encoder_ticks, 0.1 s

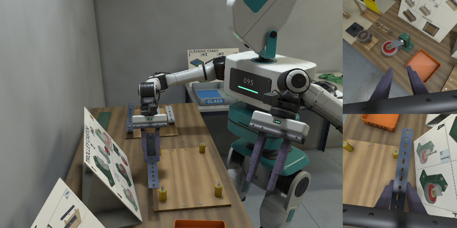R joints 73 37 -66 95 -100 82 -7, 534 -107 109, 18 32 -93, 87 -49 0, 35. L joints 77 63 -46 113 -110 107 53, 504 364 270, 48 13 -87, 26 -97 0, 43. Torso joints 375. Base. Camera 1032 738 728, -52 -75 -41, -82 58 -2
2879,2473,1292,3133,911,2985,1973,35,2929,2765,1529,3333,796,3263,2649,43,375,0,0,2048

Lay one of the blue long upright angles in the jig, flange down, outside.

2859,2507,1294,3202,906,2975,2006,0,2928,2765,1529,3333,796,3262,2649,43,375,0,0,2048
